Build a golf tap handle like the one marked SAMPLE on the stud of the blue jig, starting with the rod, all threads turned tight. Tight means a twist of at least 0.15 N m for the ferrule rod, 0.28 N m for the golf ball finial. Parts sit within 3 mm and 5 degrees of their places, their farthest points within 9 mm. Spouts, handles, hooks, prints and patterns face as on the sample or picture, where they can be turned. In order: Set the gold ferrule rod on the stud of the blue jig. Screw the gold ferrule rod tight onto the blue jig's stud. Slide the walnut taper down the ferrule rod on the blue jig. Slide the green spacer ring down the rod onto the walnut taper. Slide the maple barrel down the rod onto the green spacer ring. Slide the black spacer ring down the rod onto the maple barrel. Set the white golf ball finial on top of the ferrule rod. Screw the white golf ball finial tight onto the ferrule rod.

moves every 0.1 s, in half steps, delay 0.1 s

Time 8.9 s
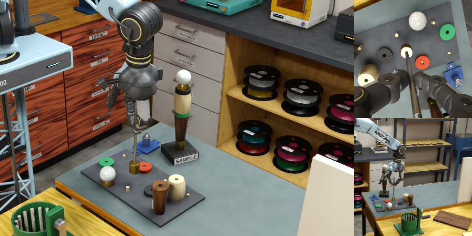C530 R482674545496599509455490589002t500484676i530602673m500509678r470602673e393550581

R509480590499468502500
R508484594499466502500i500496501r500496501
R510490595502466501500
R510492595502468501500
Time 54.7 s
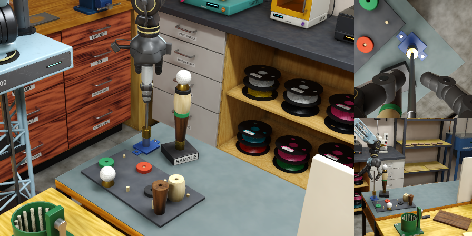C530 R487676592500600500490500600020t500478676i530624657m500520678r470622659e397537611

R498500499500418500500
R498500499500418500500
R498500499500418500500
R500500500500418500500
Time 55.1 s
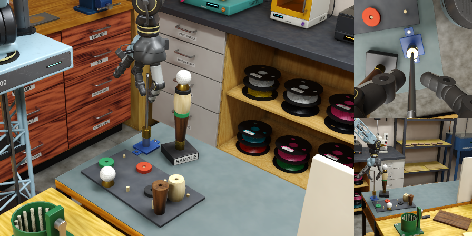C530 R487676592500600500437500578020t500478676i530624657m500520678r470622659e395538607

R500500500500424500500
R500500500500450500500
hold
hold
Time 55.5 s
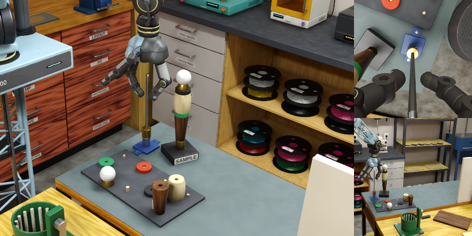C530 R487676592500600500410500543020t500478676i530624657m500520678r470622659e393539602

R500500500
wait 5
Rt500503500m500498500r500502498
Rt500505500m500496500
hold
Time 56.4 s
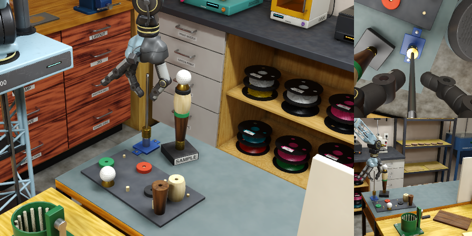C530 R487676592500600500410500544019t500478676i530624657m500520678r470622659e393539602

Rt500505500m500496500r500503497
Rt500504500m500496500
Rt500504500m500496500
R500502500500502500500t500499500m500496500
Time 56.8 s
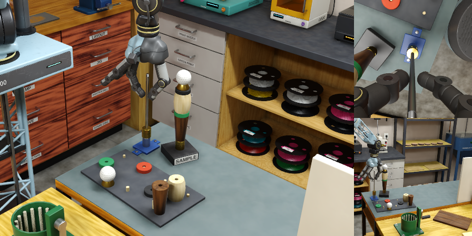C530 R487676592500600500410500544009t500483676i530624657m500515678r470621660e393539602

R500502500500504500500t500499500m500496500
R498500499500520500500m500496500
R500500500500538500500t500506498m500494497r500503497
R500500500500560500500t500511496i500496504m500486494r500499501
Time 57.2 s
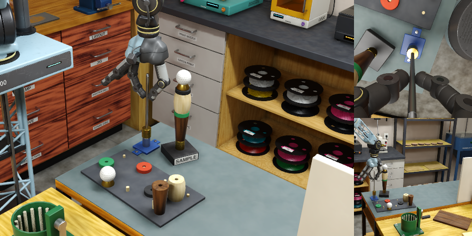C530 R487677592500600500412500548006t500483676i530624657m500512678r470621660e393539603

R502500499500574500500t500516494i500491507m500480490r500495504
R500498500500580500500t500514494i500491507r500493506
R500498500500582500500t500514494i500492506m500480490r500492506
R500500500500582500500i500492506r500493505
